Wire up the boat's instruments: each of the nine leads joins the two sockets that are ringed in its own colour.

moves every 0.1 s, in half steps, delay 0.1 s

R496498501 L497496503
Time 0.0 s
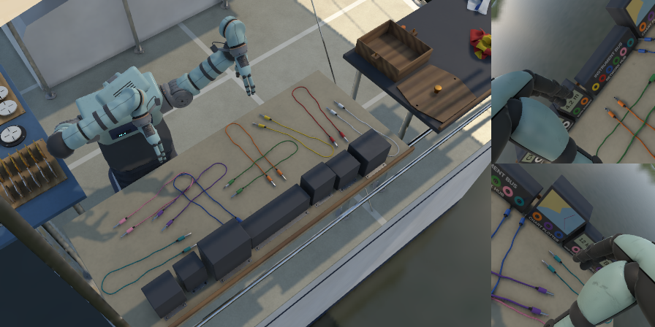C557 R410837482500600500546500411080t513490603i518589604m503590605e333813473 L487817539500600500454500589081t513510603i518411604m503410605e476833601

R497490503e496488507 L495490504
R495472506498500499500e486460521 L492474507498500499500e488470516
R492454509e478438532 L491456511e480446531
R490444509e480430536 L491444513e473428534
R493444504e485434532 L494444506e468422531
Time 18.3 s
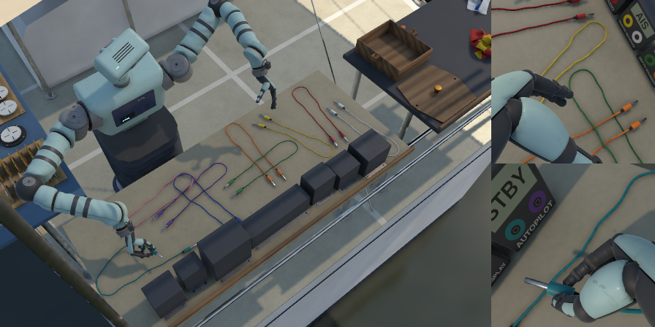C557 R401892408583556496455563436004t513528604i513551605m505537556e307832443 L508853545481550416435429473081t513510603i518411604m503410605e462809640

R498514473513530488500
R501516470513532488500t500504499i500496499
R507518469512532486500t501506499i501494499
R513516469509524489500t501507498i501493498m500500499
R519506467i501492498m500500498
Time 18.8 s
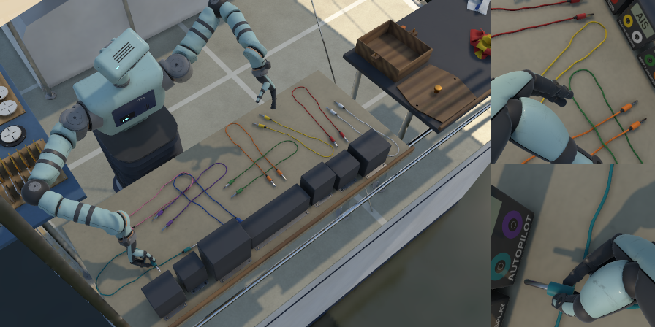C557 R402897398586547478448576460003t514528604i513551605m505537556e310838442 L508854545481550416435429473081t513510603i518411604m503410605e462809640

R516498476499502498500i501493498
R507496489t500507498m500500498
Rt500504499i501496499m500500499
Rt500503499i500497499m500500501
Rm500500502
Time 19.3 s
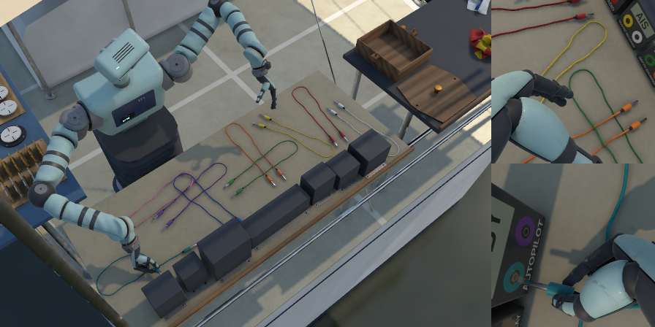C557 R405898394586546476449577461003t513528604i513551605m506537553e314840441 L508854545481550416435429473081t513510603i518411604m503410605e462809640

hold
Ri501496499m500500502
R497494503
hold
hold
hold
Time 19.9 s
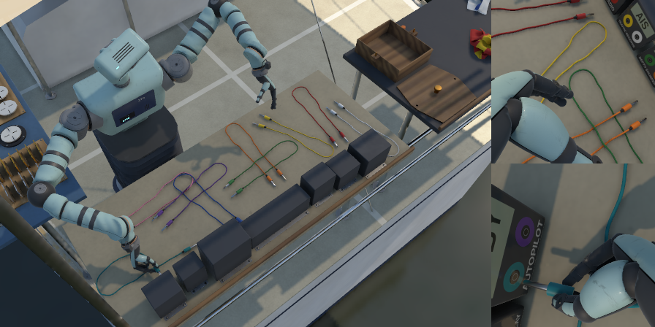C557 R405897394586546476449577461003t513528604i514551605m506537556e314840441 L508854545481550416435429473081t513510603i518411604m503410605e462809640

R500498494
R504500486
R505500488
R503498491
R506496492
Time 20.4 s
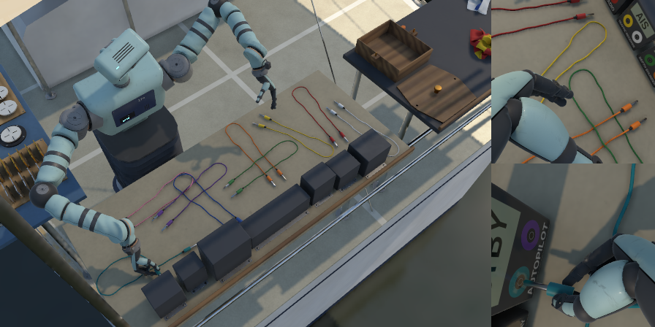C557 R406898392586546476449577461003t513528604i514551605m506537556e315841440 L508854545481550416435429473081t513510603i518411604m503410605e462809640

R506496492
R503496495
R499496498
hold
hold
R501492502506504505500t501508498i501492498
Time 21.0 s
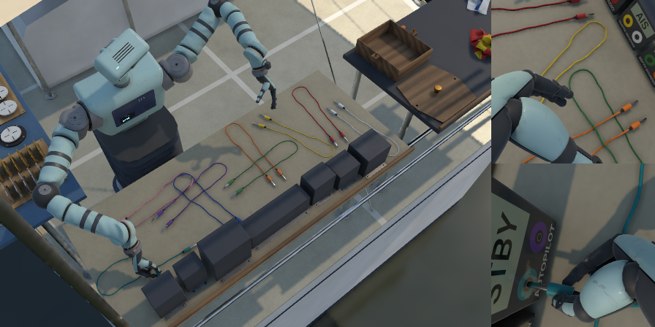C557 R407898390586546476449577461003t513528604i514551605m506537556e317841440 L508854545481550416435429473081t513510603i518411604m503410605e462809640

R504488499511508509500t501511497i501489496m500500499
R509490495509506508500m500500498
R510494491i502489496
R509496487502502499500t502511496m500500498
R508496485t503513495i502486495
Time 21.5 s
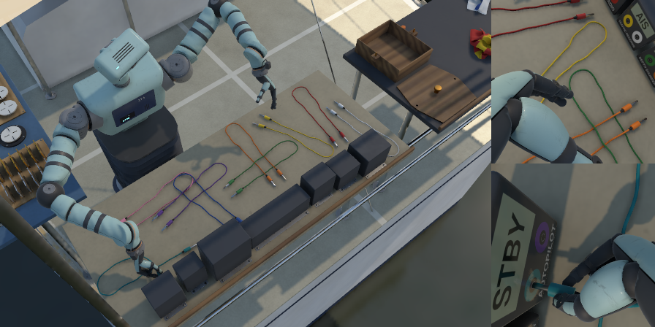C557 R408897389582551476443576468002t512529604i513550605m506537554e322840440 L508854546481550416435429473081t513510603i518411604m503410605e462809640

R507496489t505516494i503484493
Rt506518493i503481492
Rt503513495
Rt501514494
Rt501511496i495494497
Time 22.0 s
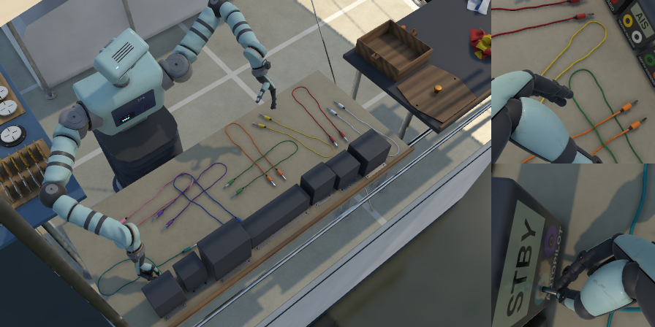C557 R410896387583551476444576469000t514536602i521540602m506537553e324840440 L508853545481550416435429473081t513510603i518411604m503410605e462809640

Rt501506498i494499500m500500501
Rt500491503i494508503m500499506
Rt502485503i496516503
Rt502484502i495526503m500500505
Ri494530503m500500505
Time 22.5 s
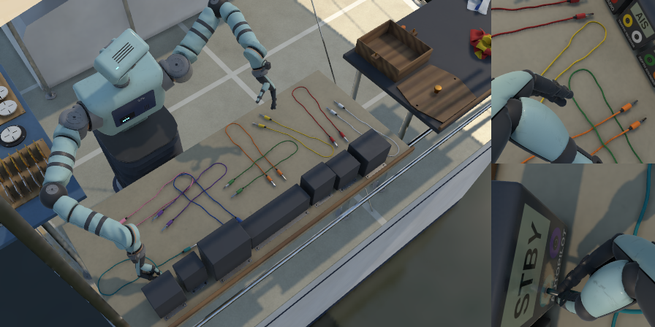C557 R410896386583550475444576469000t511530604i516541602m506536558e324840440 L508854545481550416435429473081t513510603i518411604m503410605e462809640

Ri493531502
Ri496520500m500500502
Ri501497500
R491494505498498499500i502490501
R479490513495496497500i502490501
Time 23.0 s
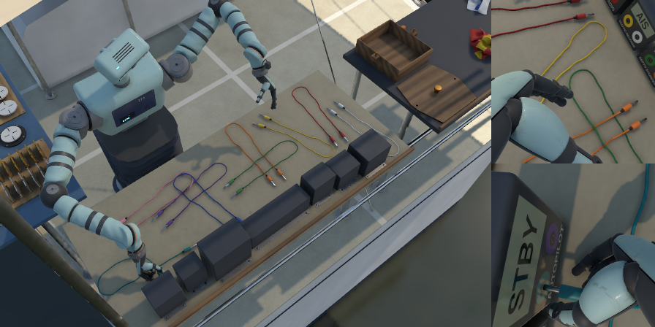C557 R410897387582551476444576469022t512519604i511571605m506536562e324841440 L508854545481550416435429473081t513510603i518411604m503410605e462809640

R472490517494496495500
R472490517494496495500
R472490517495496497500
R472490517495496497500
R481492512497498497500
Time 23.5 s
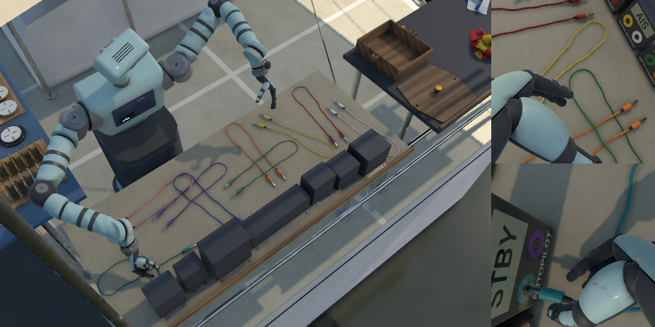C557 R404895391585547476447576463018t512518604i513561606m506536562e315839441 L508853546481550416435429473081t513510603i518411604m503410605e462809640

R491494505
hold
hold
R515508493497500497500t500503500i500495500
R530516489494500494500t500504500i500494500
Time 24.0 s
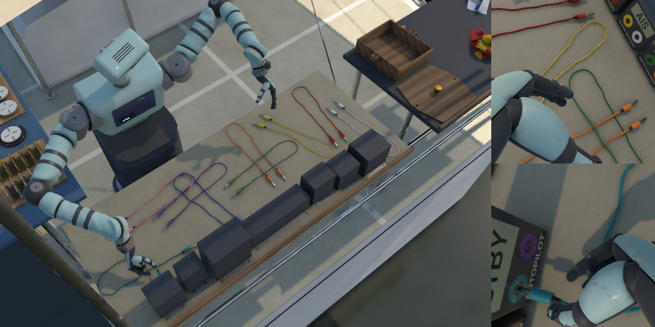C557 R401894392586546476448576461018t512518604i513561606m506536562e311838441 L508854545481550416435429473081t513510603i518411604m503410605e462809640

R532516488t500504500
R525510492t501504500i501495499
R512502498t500502500i500499500
Rt500501500
hold
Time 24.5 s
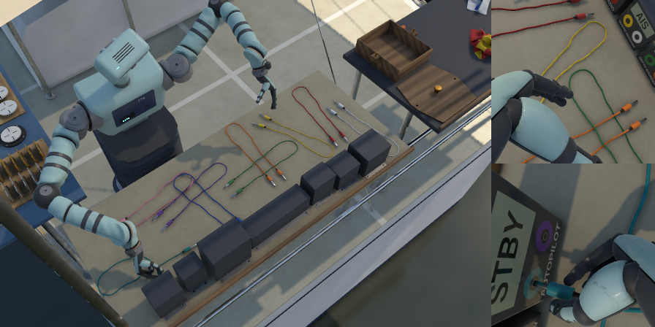C557 R408898389587543475450577459010t513523605i513554605m506536562e318842440 L508854545481550416435429473081t513510603i518411604m503410605e462809640

Rt500502500i500496500
Rt500505500i500493500
Rt500505500i501493500
Rt500505500i501493500
Rt500501500i501496499
